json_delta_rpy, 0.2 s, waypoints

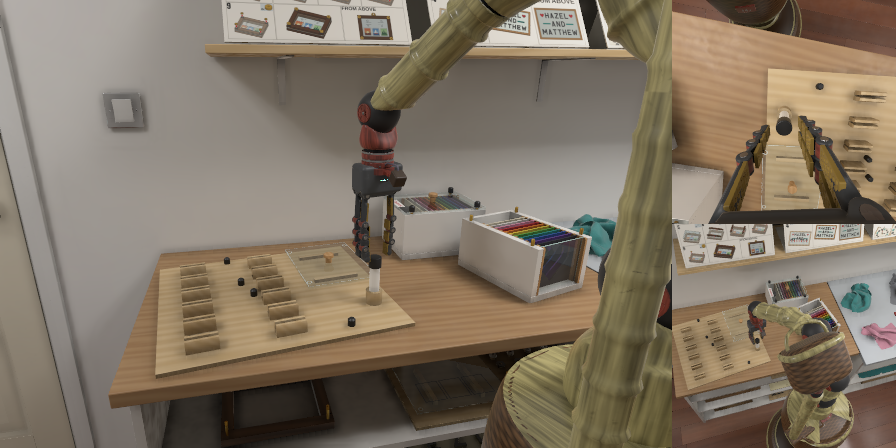R 515 91 137, 0 0 -100, 6 100 0, 46. Base. Camera -204 584 487, 83 -46 -32, -48 -87 0

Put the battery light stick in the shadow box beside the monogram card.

{"arm": {"position": {"x": 0.9, "y": -0.2, "z": -12.6}, "rotation": {"roll": 0.1, "pitch": -0.1, "yaw": 0.0}, "grip": 0.34}, "base": {"forward": 0.3, "left": 0.0, "turn_left": 0.0}}
